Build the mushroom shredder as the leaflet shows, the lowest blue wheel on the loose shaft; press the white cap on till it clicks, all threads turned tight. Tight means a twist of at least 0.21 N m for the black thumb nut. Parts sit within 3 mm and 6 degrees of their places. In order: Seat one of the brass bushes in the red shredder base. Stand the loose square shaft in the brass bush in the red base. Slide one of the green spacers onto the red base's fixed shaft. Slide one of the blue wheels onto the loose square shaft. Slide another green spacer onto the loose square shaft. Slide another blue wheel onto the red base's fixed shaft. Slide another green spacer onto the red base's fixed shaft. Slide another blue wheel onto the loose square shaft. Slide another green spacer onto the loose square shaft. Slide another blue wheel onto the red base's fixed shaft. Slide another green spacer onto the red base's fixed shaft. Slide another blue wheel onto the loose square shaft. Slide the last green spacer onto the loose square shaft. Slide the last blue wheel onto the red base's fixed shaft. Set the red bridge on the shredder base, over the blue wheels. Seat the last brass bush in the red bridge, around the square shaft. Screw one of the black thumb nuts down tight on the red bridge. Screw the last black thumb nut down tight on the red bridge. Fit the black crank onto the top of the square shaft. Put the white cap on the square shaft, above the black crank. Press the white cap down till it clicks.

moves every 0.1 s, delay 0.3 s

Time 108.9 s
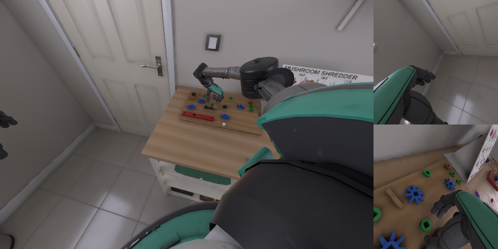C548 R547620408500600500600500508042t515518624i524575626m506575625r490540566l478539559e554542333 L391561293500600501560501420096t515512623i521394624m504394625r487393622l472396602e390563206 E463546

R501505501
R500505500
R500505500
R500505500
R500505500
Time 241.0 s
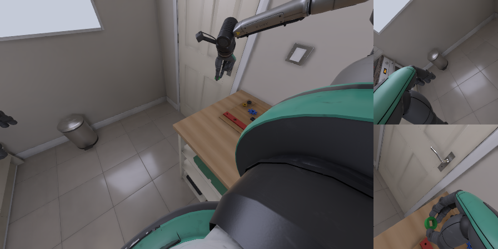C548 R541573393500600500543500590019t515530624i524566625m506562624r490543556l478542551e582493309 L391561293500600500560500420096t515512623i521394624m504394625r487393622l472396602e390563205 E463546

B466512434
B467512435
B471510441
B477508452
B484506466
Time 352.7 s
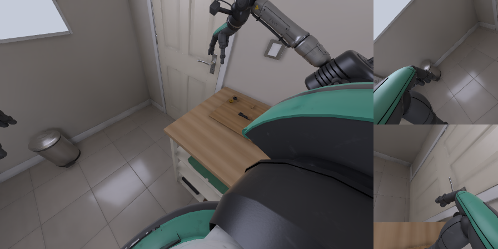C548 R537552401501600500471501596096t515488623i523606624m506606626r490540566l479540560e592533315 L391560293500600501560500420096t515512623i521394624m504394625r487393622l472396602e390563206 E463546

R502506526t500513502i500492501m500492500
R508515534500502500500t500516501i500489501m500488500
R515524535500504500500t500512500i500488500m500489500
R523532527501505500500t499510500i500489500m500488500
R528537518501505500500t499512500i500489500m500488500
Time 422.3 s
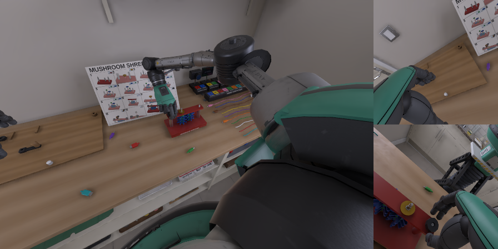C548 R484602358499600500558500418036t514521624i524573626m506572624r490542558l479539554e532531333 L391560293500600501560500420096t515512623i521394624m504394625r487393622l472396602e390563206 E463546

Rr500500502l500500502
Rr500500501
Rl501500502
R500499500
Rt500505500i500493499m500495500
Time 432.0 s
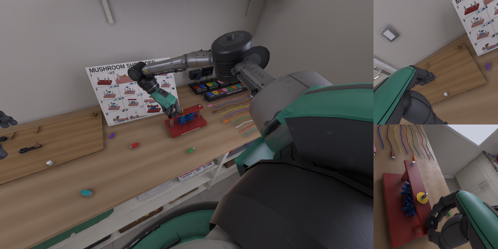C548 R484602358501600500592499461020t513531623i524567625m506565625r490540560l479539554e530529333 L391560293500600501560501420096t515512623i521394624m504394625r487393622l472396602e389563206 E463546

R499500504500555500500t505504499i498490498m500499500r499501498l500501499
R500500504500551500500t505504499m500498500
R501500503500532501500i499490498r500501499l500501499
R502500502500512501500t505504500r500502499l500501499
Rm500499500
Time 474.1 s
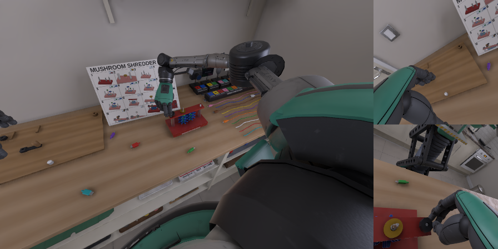C548 R483602358499600499494499400000t511548620i523558626m506556623r490543556l478542551e544533335 L391561293500600501560500420096t515512623i521394624m504394625r487393622l472396602e390563207 E463546

R513506508501489498500t507471506i500510500m501513501r500499507
R510505506501473499500t509467507i500509500
R509507505501456499500t513466507i500503500r500500502l500500502
R506509502501448499500t517470505r500500502
R501502499501446499500t506494501l500500502
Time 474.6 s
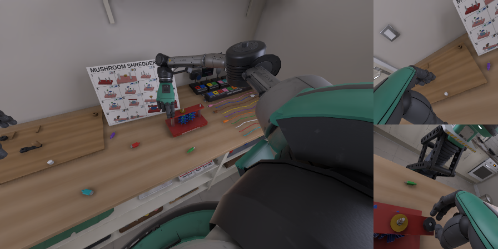C548 R485601360500600500512500401016t505539619i523570625m506570625r490540564l479540557e541533335 L391560293500600501560501420096t515512623i521394624m504394625r487393622l472396602e390563207 E463546

R500498498501446499500t498508500e492485498
R501497497501446499500t495512499
R502498499501446499500i500498500l500499501
R503499502501446499500t499504500i501496500
R502499504501446500500t500511498i501492499m500495499r500500499l501500499
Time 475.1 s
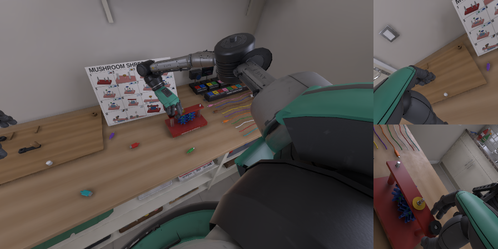C548 R487603359500600501589501454042t517516625i523574625m506571625r490540566l478540559e533530333 L391560293500600501560500420096t515512623i521394624m504394625r487393622l472396602e390563207 E463546

R502499508502446500500t501525494i503485497m499489496r500500497l501500497
R501499511502445501500t503536487i503479495m499484494
R499500512502444501500t502524492i504483496m500490497r500500497l501500497e536486497
R495502510501444501500t498480505i505503501m501511503r500500502l500500502e541496496
R498503504500448499500t497471509i503512503m501515505r500500502l500500502e547505494
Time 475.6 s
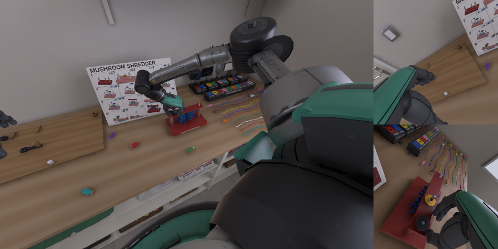C548 R489602358500600499587500549017t516535621i518571625m506564623r490540564l479539558e541523335 L391560293500600501560501420096t515512623i521394624m504394625r487393622l472396602e389563208 E463546

R500501499500467500500t499469509l500500503e533506495
Rt502470506r500500501
Rt501490501
Rt500501500
Rt500505500
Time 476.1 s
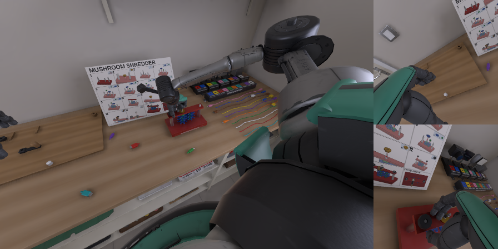C548 R489603358500600500524500597033t515523624i524572625m506571625r490540565l479539559e561521331 L391560293500600501560500420096t515512623i521394624m504394625r487393622l472396602e389563206 E463546

Rt500505500
R501500501
R501500501
hold
R500500501
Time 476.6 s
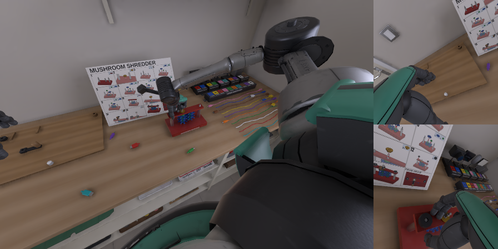C548 R489603358499600500525500597035t515521625i524572625m506572625r490540566l479539560e561522331 L391561293500600501560500420096t515512623i521394624m504394625r487393622l472396602e390563206 E463546

hold
hold
R496500500500502500500t500506500i500495500m500495500
R491500500500509500500t500511500i500489500m500489500
R491499499500527500500t500504499i500498500m500499500
R494499499499544500500t500507498i499497499m500498499r500501498l500500498
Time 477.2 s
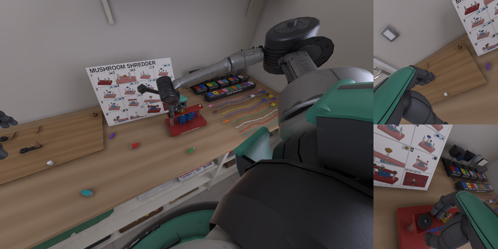C548 R489603359499600500525500597034t515522625i524572625m506571625r490540566l479539560e562522331 L391561293500600501560501420096t515512623i521394624m504394625r487393622l472396602e390563206 E463546

R496499499499553500500t502511497i499497499m500498499r500500497
R497499499500555500500m500496499r500500497l501500497
R497499501500555500500i500496499m500496499r500500497e464511500
R497499502500555500500r500500497l501501497e468506498
R497499503500555500500t508506499i499496499r500500497e474505497
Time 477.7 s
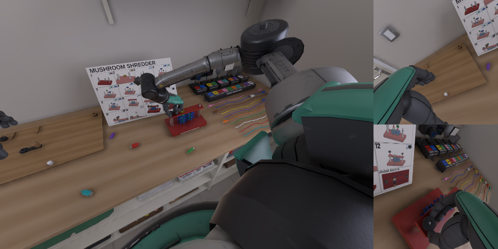C548 R486603359500600499574501567020t511530623i523565625m506565624r490540564l479539558e546524334 L391561293500600501560501420096t515512623i521394624m504394625r487393622l472396602e390563206 E463546

R497498504500556501500t510504499r500500497l500500498
R497499505500556501500t509506499i499495499m500498500r500500497l500500498
R498500506500555500500l500500498
R500500505500555500500r499501498l500501498
R501500506500556500500t509504500m500498500
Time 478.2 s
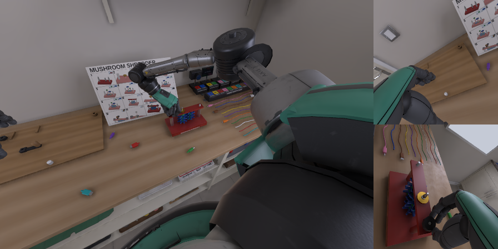C548 R485602358500600500596500472010t507537622i523563625m506561624r491540560l479540554e531528333 L391560293500600501560501420096t515512623i521394624m504394625r487393622l472396602e390563207 E463546

R502500507500556500500i500494499l500501499e524504503
R503500507500552500500t509501501r500501499l500501499e531500503
R504500506500534501500t509501501i499494499m500498500
Rr500502499
R505501504500503500500t508496503i499495499
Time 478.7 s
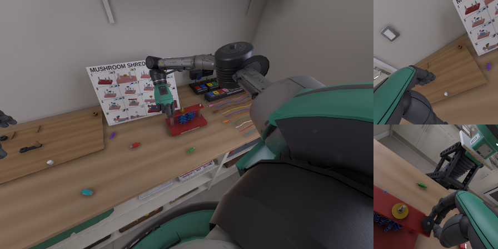C548 R483603359501600500526500403002t507543620i523562625m506558624r490541557l479541552e535534334 L391560293500600501560501420096t515512623i521394624m504394625r487393622l472396602e390563207 E463546

Rt508494504i500496499m500499500
R505502504t508493503r500500501l500500501
R508503506500498500500t508489504i500500499m500503501r500499502
R511504508500494500500t508481505i500507500m500510501r500499504l501499503
R511504507500492499500t508475505i500510500m500514501r500498507l500498504
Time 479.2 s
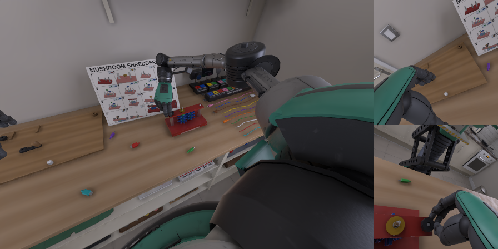C548 R483602359500600500497500400000t507546620i524561626m507558624r490543556l478541551e541534334 L391560293500600501560501420096t515512623i521394624m504394625r487393622l472396602e390563207 E463546

R509505505501490499500t509474505i500509500r500499505
R507508504501479499500t512473504r500500502
R505508503501466499500t513475504r500500502l501500502
R501503501500460499500t506489501
R500499499501460499500t499502500r500500502
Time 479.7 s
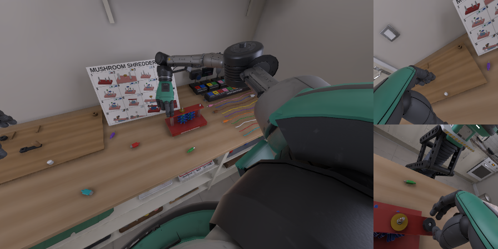C548 R484601361499600500508500400020t507536621i524571626m507571626r490541563l478540555e539534335 L391560293500600501560501420096t515512623i521394624m504394625r487393622l472396602e390563207 E463546

R500499498501460500500t496507500r500500502l500500502
R501499498501463500500
R502499499500477499500
R501499501500492499500l500500501
hold
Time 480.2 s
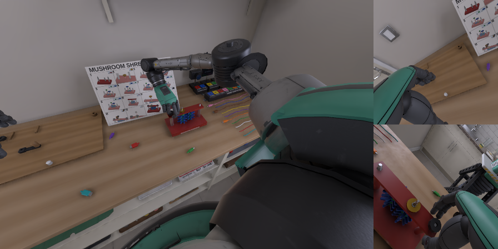C548 R486603360500600500570500429041t517517625i524573625m507573626r490541565l479540558e531532333 L391560293500600501560500420096t515512623i521394624m504394625r487393622l472396602e390563206 E463546

hold
Ri500499500
hold
R500500499
R499500498
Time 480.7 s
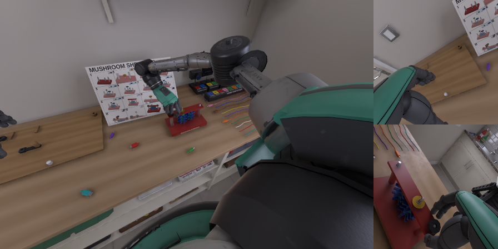C548 R486603360501600500584500445038t515520625i524574626m507573626r490541566l478539559e530531333 L391560293500600501560500420096t515512623i521394624m504394625r487393622l472396602e390563206 E463546

hold
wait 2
R499499499500500501500t500507500i500494500m500493500
R497498498t500512500i500488500m500488500
Rt500513499i500493500m500487499
Rt500507498i499495498m499498498
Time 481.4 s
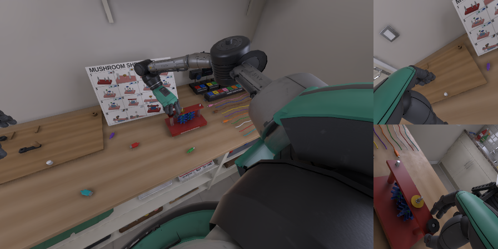C548 R485603360500600500583500445037t515520625i524573626m507573626r490541566l478539559e530531333 L391560293500600501560501420096t515512623i521394624m504394625r487393622l472396602e390563206 E463546

Rt502520493i498488496m499496496r500500497l501500498
Rt503533485i497480493m499490493
Rt504535484i498483494m499488494r500500497l501500497
Rt504535484i498482494m500485494r500500497
R502498499500501500500t504534485m500486494r500500497l500500498
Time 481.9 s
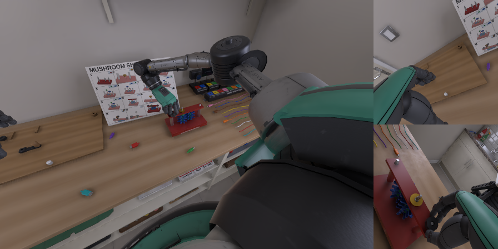C548 R484602359500600500583501445020t516529624i524566625m506562624r490541565l479539558e530531333 L391560293500600501560500420096t515512623i521394624m504394625r487393622l472396602e390563206 E463546

R502497499499505500500r500500497l500500498
R503497500499510499500m499488494r500500497l500501498
R503497500500512499500
R502497499500513500500t505535483r500501497l500501498
R502497499500513500500
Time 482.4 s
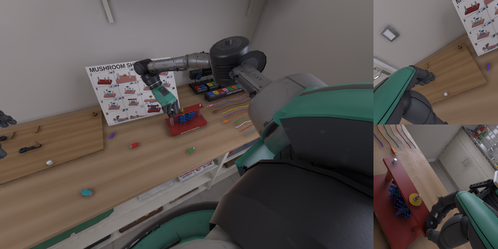C548 R484602359500600500580500441017t515530624i525564625m506560623r490540560l479540555e530531333 L391560293500600501560500420096t515512623i521394624m504394625r487393622l472396602e390563206 E463546

R502497499500513500500
R502497499500513500500t509535484r499501499l500501498e502498501
R502497499500513500500
R502497499500513500500t512535484m500487494r500501499
R501497499500513500500
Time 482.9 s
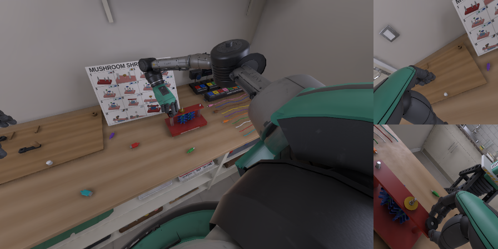C548 R484602359500600500564500423016t510531623i525563624m506561623r490541557l478541552e531533332 L391560293500600501560500420096t515512623i521394624m504394625r487393622l472396602e390563206 E463546

R501497499500510500500t515535484m499486494r500501499
R501497499500506500500
R501497499500505500500
R502497499500505500500t517535484i495484494
R502497499500505501500
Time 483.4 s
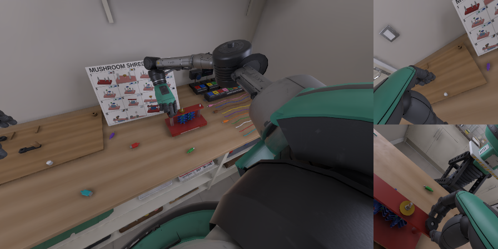C548 R484603359500600500548500412016t508531623i525563624m506561624r490543556l478542551e532533333 L391560293500600501560500420096t515512623i521394624m504394625r487393622l472396602e390563206 E463546

R503497500500505500500
R504497501500505500500t516534483i497482493m500493496
R504497500500505500500
R504497500500505500500
R504497501500505500500
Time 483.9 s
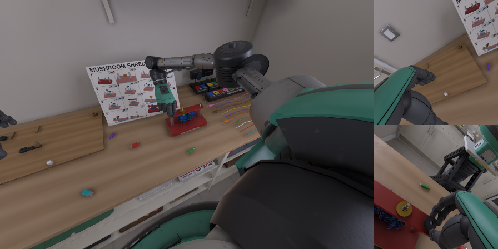C548 R484603359500600499541499409013t511532623i523564625m505556622r490543556l478542551e533533333 L391560293500600501560500420096t515512623i521394624m504394625r487393622l472396602e390563206 E463546

R505497501500506500500
R505497500500506500500t517534483i498480492m501495497
R506497500501505499500m501497498
R506497501501505499500m500499500
R507497501500505500500
